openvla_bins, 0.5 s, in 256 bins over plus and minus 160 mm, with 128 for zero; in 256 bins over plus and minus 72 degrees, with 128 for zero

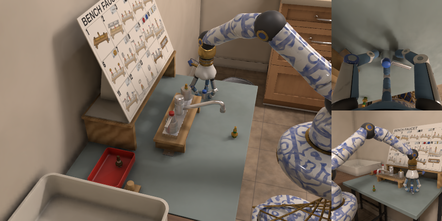R 169 -76 1481, 2 80 60, 98 -14 15, 43, tips 0 -29 146, 26 15 146, -25 15 146. Base. Camera 871, -2 -79 -61

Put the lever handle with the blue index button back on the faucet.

128 128 128 128 128 128 53 128 133 128 125 126 128 131 126 128 128 128 128
